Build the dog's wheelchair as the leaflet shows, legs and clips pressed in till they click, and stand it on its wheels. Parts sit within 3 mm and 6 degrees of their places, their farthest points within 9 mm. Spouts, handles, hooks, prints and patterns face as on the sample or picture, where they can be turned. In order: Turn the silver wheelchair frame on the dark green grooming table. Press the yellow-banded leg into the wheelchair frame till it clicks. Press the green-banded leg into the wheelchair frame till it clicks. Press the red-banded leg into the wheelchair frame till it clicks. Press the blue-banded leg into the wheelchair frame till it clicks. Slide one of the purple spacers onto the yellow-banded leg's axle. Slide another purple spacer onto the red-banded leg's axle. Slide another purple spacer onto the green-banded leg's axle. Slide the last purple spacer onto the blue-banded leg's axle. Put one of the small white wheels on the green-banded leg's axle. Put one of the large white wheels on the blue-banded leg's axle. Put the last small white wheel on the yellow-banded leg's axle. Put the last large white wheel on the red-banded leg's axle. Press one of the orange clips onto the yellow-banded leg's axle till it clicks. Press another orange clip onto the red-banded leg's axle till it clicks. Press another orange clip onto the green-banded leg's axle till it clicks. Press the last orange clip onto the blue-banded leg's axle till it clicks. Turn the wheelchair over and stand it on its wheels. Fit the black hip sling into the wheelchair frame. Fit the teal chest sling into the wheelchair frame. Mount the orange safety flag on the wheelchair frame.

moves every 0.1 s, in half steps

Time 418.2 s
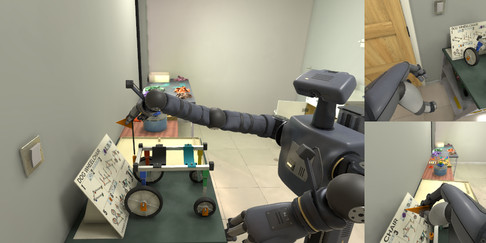C520 R444585476435575512508491599000t515541624i524551625m506552625r490543556l478542550e534585487 L536600349493587549599500515059t515490625i524417625m507417625r490460566l479461559e631601317

hold
R500498500500502500500
R500498500
hold
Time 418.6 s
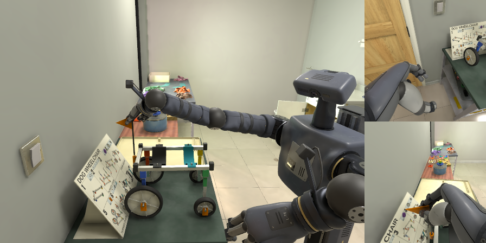C520 R444585476435575512509492599000t515541624i524551625m506552625r490543556l478542550e534585487 L536600349493587549599500515059t515490625i524417625m507417625r490460566l479461559e631601317

R500502500
R500504500
R500506500
R500506500
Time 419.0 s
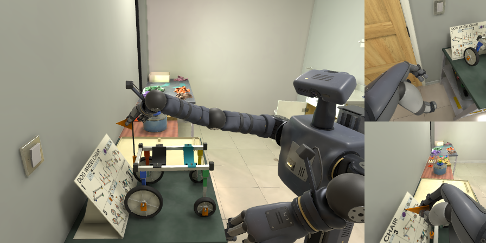C520 R444586476435575512509492599000t515541624i524551625m506552625r490543556l478542550e534586487 L536600349493587549599500515059t515490625i524417625m507417625r490460566l479461559e631601317

R500504500
R500504500
hold
R501502503
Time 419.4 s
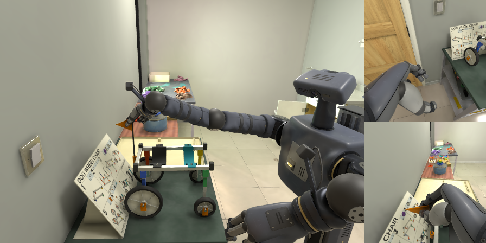C520 R444587476435575512509492599000t515541624i524551625m506552625r490543556l478542550e533586487 L536600349493587549599500515059t515490625i524417625m507417625r490460566l479461559e631601317

hold
R500500500
hold
hold
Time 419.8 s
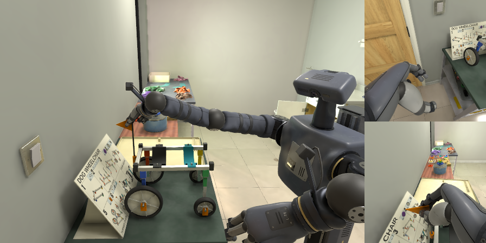C520 R444587476435575512509492599000t515541624i524551625m506552625r490543556l478542550e533587488 L536600349493587549599500515059t515490625i524417625m507417625r490460566l479461559e631601317

hold
hold
R502504501
R502508501
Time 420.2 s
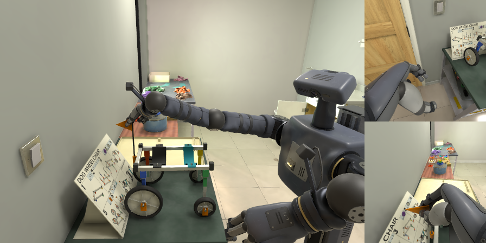C520 R444588476435575512509492599000t515541624i524551625m506552625r490543556l478542550e533587488 L536600349493587549599500515059t515490625i524417625m507417625r490460566l479461559e631601317

R499512502
R499512502501500498500
R497514501
R497516501499500497500
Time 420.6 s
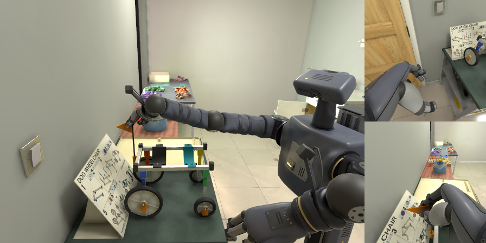C520 R444591477435575513509491599000t515541624i524551625m506552625r490543556l478542550e533589489 L536600349493587549599500515059t515490625i524417625m507417625r490460566l479461559e631601317

R497516501501500496500
R496516499501500496500
R496514499
R497510501t506533482i494479489m499485491
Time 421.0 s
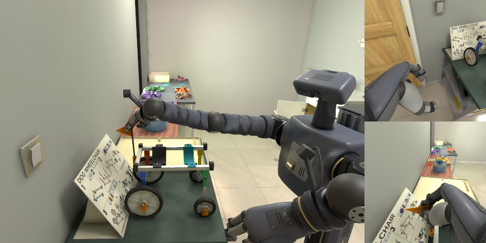C520 R443594476437577513509491599000t515541624i524551625m506552625r490543556l478542550e533589487 L536600349493587549599500515059t515490625i524417625m507417625r490460566l479461559e631601317

Rt502512496i498493497m500495498
Rt500499500i500501500m500501500
Rt500498500i500502500m501502500
Rt500497500i500503500m500503500
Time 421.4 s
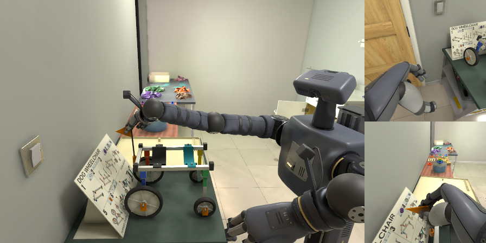C520 R443595477437577513509491599000t515538624i524553626m506554625r490543556l478542550e533590487 L536600349493587549599500515059t515490625i524417625m507417625r490460566l479461559e631601317

Rt500497500i500504500m500504500
Rt500491500i500510500m500508500r500498503l500498504
Rt500493500m500507500r500499503l500499503
Rm500505500r500498506l501498506
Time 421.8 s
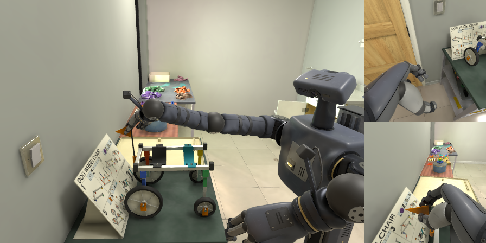C520 R443595477437577513509491599015t515531624i524561626m506561625r490542558l478541553e533590487 L536600349493587549599500515059t515490625i524417625m507417625r490460566l479461559e631601317

Rt500499500l501499502
Rl500500502
Rr500500502l500500502
Rr500500502
